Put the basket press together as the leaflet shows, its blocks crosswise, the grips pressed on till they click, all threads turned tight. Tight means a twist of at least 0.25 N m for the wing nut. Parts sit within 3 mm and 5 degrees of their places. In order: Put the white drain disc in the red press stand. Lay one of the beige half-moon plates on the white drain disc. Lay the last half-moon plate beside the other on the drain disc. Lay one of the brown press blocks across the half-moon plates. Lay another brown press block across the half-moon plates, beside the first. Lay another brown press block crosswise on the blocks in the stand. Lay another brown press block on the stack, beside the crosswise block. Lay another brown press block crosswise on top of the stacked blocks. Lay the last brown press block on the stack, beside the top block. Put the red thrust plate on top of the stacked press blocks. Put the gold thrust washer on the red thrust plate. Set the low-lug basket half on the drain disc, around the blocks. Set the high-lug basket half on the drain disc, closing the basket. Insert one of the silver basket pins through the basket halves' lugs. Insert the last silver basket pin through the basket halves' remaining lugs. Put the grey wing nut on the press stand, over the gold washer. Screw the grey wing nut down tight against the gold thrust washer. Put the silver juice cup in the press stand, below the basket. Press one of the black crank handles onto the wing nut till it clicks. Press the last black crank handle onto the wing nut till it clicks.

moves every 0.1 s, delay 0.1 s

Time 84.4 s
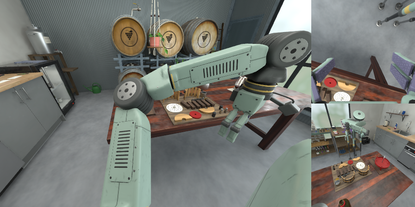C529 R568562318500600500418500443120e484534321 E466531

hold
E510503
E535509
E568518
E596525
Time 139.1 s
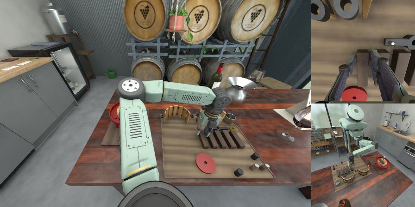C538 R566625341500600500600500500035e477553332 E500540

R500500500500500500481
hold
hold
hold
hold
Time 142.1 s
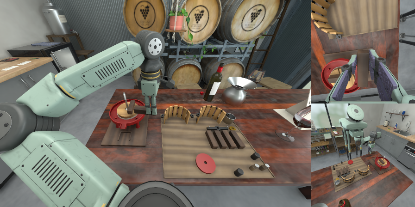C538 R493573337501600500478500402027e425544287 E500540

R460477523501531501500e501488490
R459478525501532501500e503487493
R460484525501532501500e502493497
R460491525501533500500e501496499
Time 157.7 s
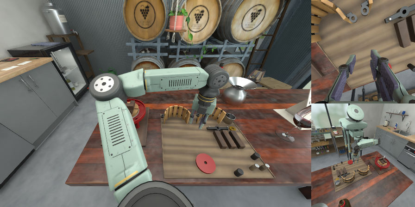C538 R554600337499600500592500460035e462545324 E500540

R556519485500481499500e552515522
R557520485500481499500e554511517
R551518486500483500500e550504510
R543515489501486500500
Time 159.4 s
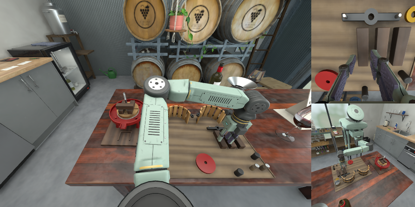C539 R590621328500600500600500499035e500553335 E500540

R500512500
hold
hold
hold
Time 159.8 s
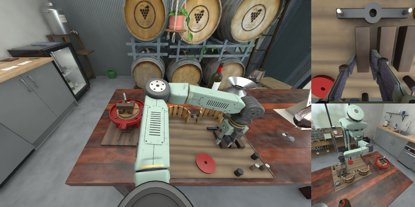C538 R590626328500600500600500499035e500555336 E500540

R500500500500500500481
hold
hold
hold
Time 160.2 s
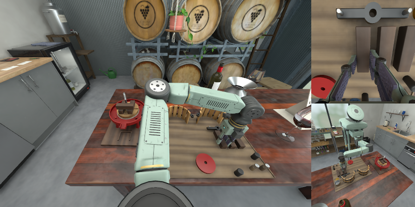C538 R590626328500600500600500499027e500555336 E500540

hold
hold
hold
hold
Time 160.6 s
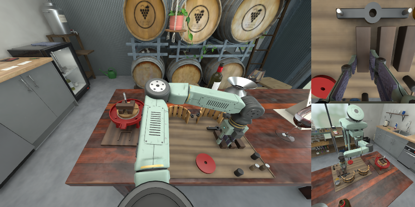C538 R590626328500600500600500499027e500555336 E500540

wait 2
R500483501
R497465502500499500500
R488454508500495500500
R476453515500491500500
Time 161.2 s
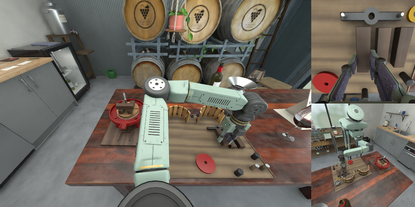C539 R589619328500600500600500499027e499552335 E500540

R467457522500488500500
R462460525500486500500e464494494
R457466526499484501500e463505496
R453473527499483501500e461501492
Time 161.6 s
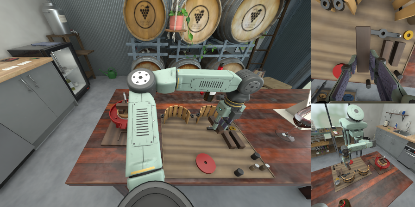C538 R577600336501600500599499516027e486545332 E500540

R448480527500481501500e458495486
R445483525500481501500e457495483
R446487522500481501500
R445488521500481501500
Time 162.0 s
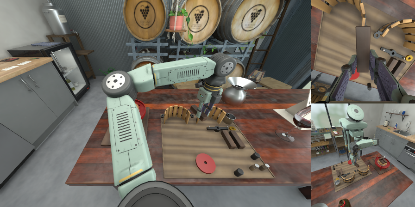C538 R555591347501600500591499541027e468545326 E500540

R443488521500481500500
R443487520500481500500
R444487521500481501500
R444487522500481501500
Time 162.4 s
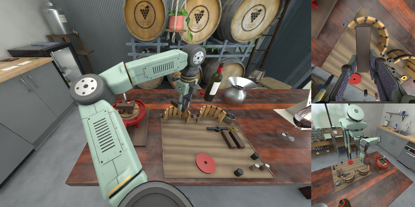C538 R531585356501600500576499565027e451543316 E500540

R446488523500481501500e479499481
R445488525500481501500
R445488526500481501500
R446488525500481501500
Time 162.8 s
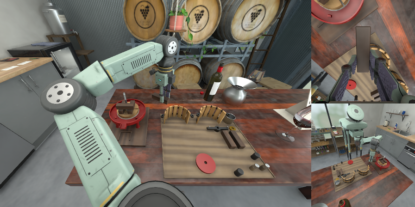C538 R507580365501600500554500584027e441542307 E500540

R446488525500481501500
R446488525501481501500
R445490524501481501500
R445495522501481500500
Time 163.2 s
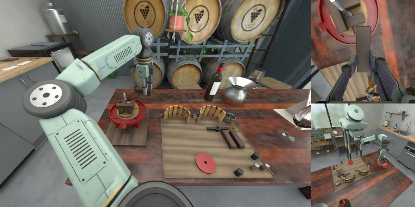C538 R484575376500600499529500596027e438540302 E500540

R456510516500485500500
R469522511500490501500
R480523507500493501500
R487516504501495501500
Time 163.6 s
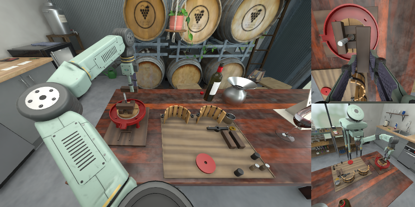C538 R464577383501600499506501600027e436542301 E500540

R493508502
hold
hold
hold
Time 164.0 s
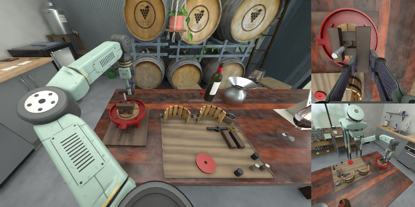C538 R461582384500600500502500600027e434544300 E500540

R501511490
R501523481
R500526483
R500521491499499499500
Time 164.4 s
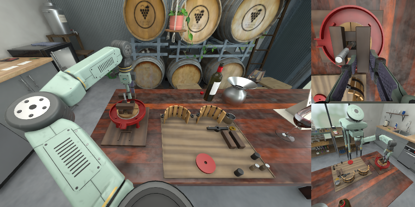C538 R461588379499600501502499600027e431545297 E500540

R501515497
R500509499
R500504499
hold
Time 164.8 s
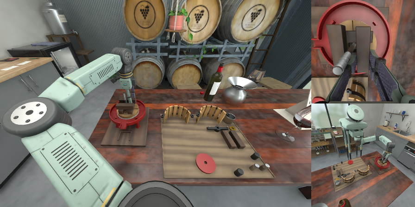C538 R461594378500600500501500600027e428548295 E500540

hold
R499499500
hold
R499500500
R500501500500500500510
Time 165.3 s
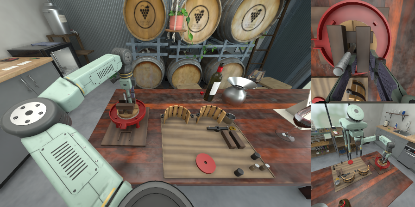C538 R461594378500600500501500600027e428548295 E500540

R500500500500500500508
R500500500
hold
R500498500
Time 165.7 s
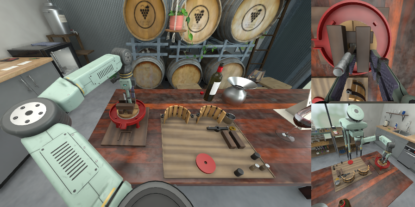C538 R461594378500600500501500600035e428548295 E500540

R500486500
R500471500
R500457500
R503452499500501500500
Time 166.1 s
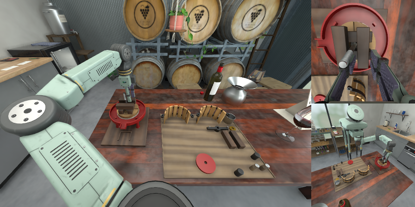C538 R461588377500600500501500600035e429545295 E500540

R518463495500506500500
R535480490500512500500
R548499486500515500500
R555510485500517500500
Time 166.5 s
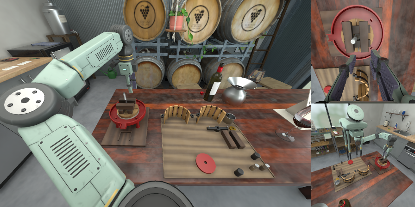C538 R468572375500600500510500600035e434538296 E500540

R557516484500518500500
R556516484500518500500
R557516483500518500500
R556515484499518499500
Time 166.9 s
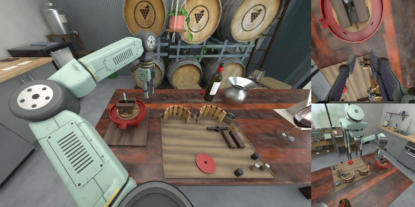C538 R492578369500600500535500594035e437539300 E500540

R556515484499518499500
R557515484500518499500
R557515483500518499500e524506525
R555515484500518500500e526508526
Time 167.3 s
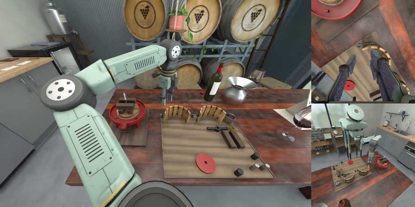C538 R516584362500600500559500581035e445540309 E500540

R555516484500518500500
R556515484500518499500
R557515484500518499500
R557515484500518499500
